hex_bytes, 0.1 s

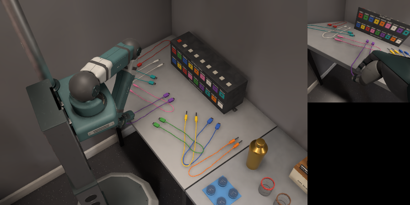R -243 1475 1048, -24 92 31, 83 3 56, 6, tips 15 32 124, 16 61 126, 7 44 74. Base. Camera 1497, -5 78 62, 100 6 0

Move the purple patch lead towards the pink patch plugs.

7E87FC82F800800800FCE7FC84A7FA8017B5801800800800800800800
